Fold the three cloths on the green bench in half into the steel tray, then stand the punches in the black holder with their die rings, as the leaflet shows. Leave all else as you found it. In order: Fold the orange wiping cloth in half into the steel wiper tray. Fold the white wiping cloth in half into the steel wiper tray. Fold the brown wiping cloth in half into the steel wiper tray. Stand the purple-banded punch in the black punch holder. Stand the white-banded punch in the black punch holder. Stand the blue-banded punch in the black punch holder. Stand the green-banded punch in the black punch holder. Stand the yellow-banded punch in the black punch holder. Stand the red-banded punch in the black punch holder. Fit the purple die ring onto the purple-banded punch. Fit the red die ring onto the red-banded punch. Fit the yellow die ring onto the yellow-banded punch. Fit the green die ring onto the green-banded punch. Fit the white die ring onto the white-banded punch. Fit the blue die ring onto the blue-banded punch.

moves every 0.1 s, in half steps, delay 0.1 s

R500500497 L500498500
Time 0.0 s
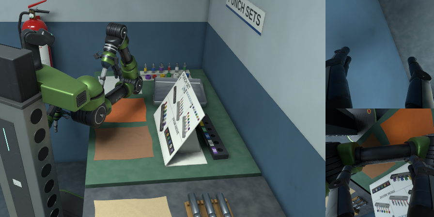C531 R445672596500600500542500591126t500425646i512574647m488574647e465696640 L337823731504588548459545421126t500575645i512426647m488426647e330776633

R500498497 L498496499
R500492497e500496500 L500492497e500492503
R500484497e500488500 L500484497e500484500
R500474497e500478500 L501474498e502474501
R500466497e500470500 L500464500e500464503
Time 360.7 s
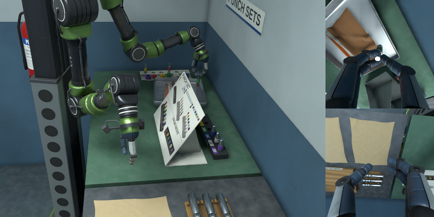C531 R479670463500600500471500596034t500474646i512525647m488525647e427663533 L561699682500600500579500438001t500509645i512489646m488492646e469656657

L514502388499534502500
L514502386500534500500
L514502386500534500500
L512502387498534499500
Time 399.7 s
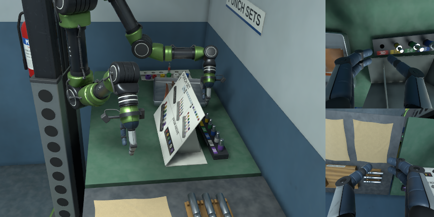C531 R479660463500600500471500596034t500474646i512525647m488525647e427653533 L565706625500600500501500400034t500526646i512475646m488474646e478644642

L501492561500468500500
L500494563500466500500
L498492566500466500500
L495494567500464500500
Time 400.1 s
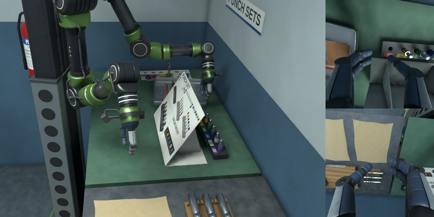C531 R479660463500600500471500596034t500474646i512525647m488525647e427653533 L565705635500600499519499402034t500526646i512475646m488474646e476645645

L491494572500464500500
L487494574500462500500
L484494577502462501500
L483494579503462499500
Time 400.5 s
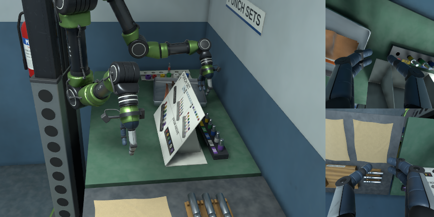C531 R479660463500600500471500596034t500474646i512525647m488525647e427653533 L565704646500600499538499408034t500526646i512475646m488474646e473646648

L479496581503462499500
L476496584501460498500
L473496585500460500500
L470496586500460500500
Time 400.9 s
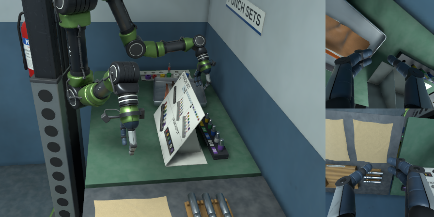C531 R479660463500600500471500596034t500474646i512525647m488525647e427653533 L562703659500600500557500418034t500526646i512475646m488474646e468648650

L469494588500460500500
L469496589502458501500
L466496590502458501500
L466496590502458501500
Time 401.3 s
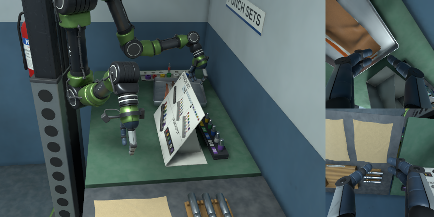C531 R479660463500600500471500596034t500474646i512525647m488525647e427653533 L557703673500600499574499433034t500526646i512475646m488474646e464649653

L466496590500458500500
L463498591500460500500
L463498591501460498500
L462500588503460499500
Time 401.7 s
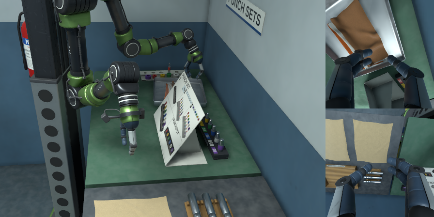C531 R479660463500600500471500596034t500474646i512525647m488525647e427653533 L552702688500600499588500452034t500526646i512475646m488474646e461649655

L462500588502460501500
L461500588502460501500
L459500587500460500500
L457500586500460500500
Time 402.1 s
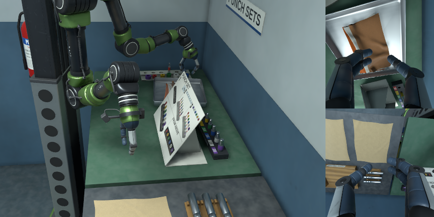C531 R479660463500600500471500596034t500474646i512525647m488525647e427653533 L546703703500600499596500473034t500526646i512475646m488474646e459649657

L457502586502460501500
L455502585502462501500
L456502583502462501500
L456502583500464500500
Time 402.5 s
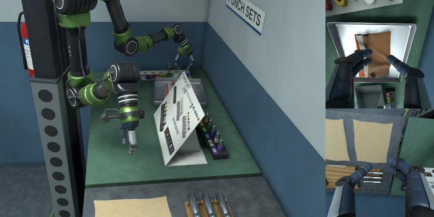C531 R479660463500600500471500596034t500474646i512525647m488525647e427653533 L540703717500600499600500495034t500526646i512475646m488474646e457649660

L459502582500464500500
L460502580503464499500
L462502580503466499500
L462504575502466501500
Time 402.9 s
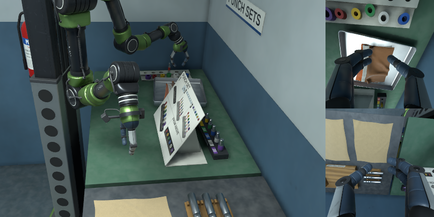C531 R479660463500600500471500596034t500474646i512525647m488525647e427653533 L533704730500600499599500516034t500526646i512475646m488474646e457648664

L465504574502468501500
L468504573500470500500
L469506574500472500500
L472508573500472500500
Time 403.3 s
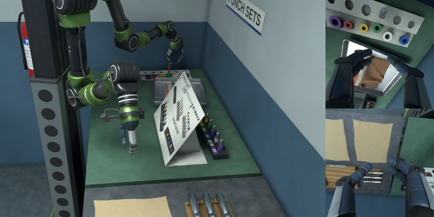C531 R479660463500600500471500596034t500474646i512525647m488525647e427653533 L527705743500600500594500534034t500526646i512475646m488474646e458647669

L475512572502474501500
L477514573502476501500
L480518566502478501500
L481522560503480499500
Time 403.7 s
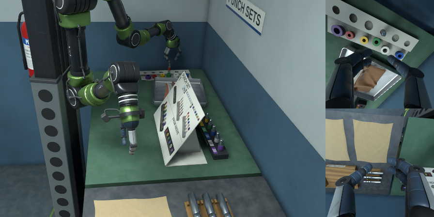C531 R479660463500600500471500596034t500474646i512525647m488525647e427653533 L524707755500600499588500547034t500526646i512475646m488474646e460644675

L486528546503482499500
L489530535
L494520521500492500500
hold
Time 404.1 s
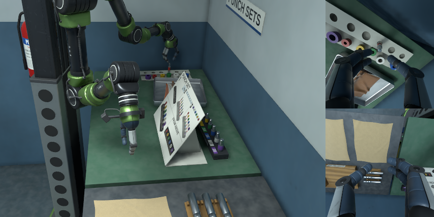C531 R479660463500600500471500596034t500474646i512525647m488525647e427653533 L521711764500600500583500556034t500526646i512475646m488474646e461641681

hold
hold
hold
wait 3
L499498497
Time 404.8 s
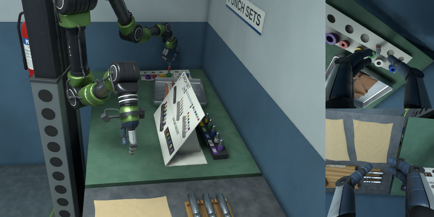C531 R479660463500600500471500596034t500474646i512525647m488525647e427653533 L521713765500600500582500558034t500526646i512475646m488474646e462640683

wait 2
L497502496
L497508496
L497514496
L498516499
L498518499
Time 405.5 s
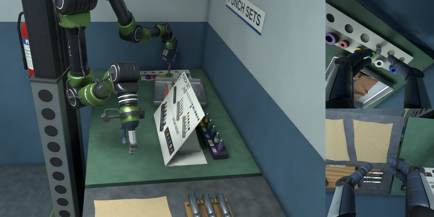C531 R479660463500600500471500596034t500474646i512525647m488525647e427653533 L521714764500600500582500558034t500526646i512475646m488474646e462640682

L496522498
L496524498
L496524498
L496522498
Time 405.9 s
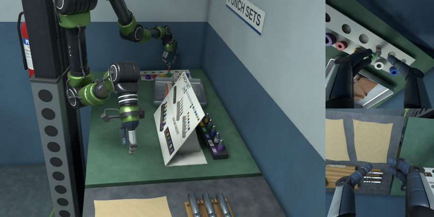C531 R479660463500600500471500596034t500474646i512525647m488525647e427653533 L521718765500600500582500558034t500526646i512475646m488474646e463640683

L496520498
L499516497
L499514497
hold
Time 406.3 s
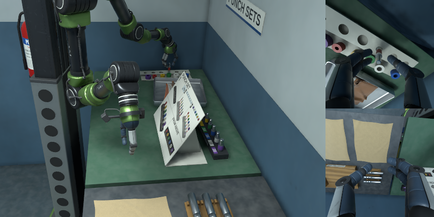C531 R479660463500600500471500596034t500474646i512525647m488525647e427653533 L521722764500600500582500558034t500526646i512475646m488474646e463639684

hold
L498500499
hold
hold
hold
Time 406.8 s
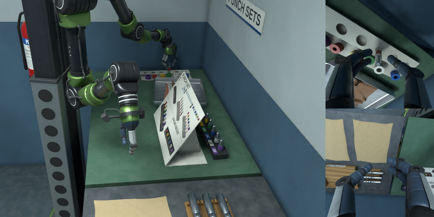C531 R479660463500600500471500596034t500474646i512525647m488525647e427653533 L521723764500600500582500558034t500526646i512475646m488474646e464639685

Lt500495500i500504500m500504500
hold
Lt500495500i500504500m500504500
Lt500495500i500504500m500504500
Lt500495500i500504500m500504500
